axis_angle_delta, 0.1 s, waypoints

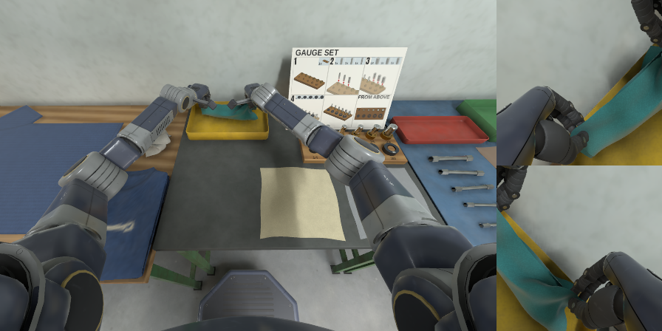R 777 -9 77, 35 1 -94, 91 24 34, 0, tips 17 42 123, 21 57 126, 4 56 126, -12 49 122, -28 51 109. L 778 179 75, 36 0 -93, -91 24 -35, 0, tips 16 -44 121, 20 -59 126, 4 -57 126, -12 -51 122, -27 -54 109. Base. Head 0 54. Camera 108 1 583, 58 0 -82, 0 -100 0

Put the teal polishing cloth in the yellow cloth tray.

right position: -2.0 0.0 -1.6; rotation: -0.05 1.00 -0.04 1.3; thumb: 0.1 1.9 -0.9; index: -0.1 -1.6 -0.6; middle: 0.0 -0.7 -0.4; ring: 0.0 -0.1 -0.1; little: 0.0 0.0 0.0
left position: -2.0 0.0 -1.6; rotation: -0.04 1.00 -0.02 1.3; thumb: 0.2 -1.6 -0.7; index: 0.0 1.5 -0.6; middle: 0.1 0.8 -0.4; ring: 0.0 0.0 0.0; little: 0.0 -0.2 0.0
base: 0.0 0.0 0.0
head: -0.4 -0.1
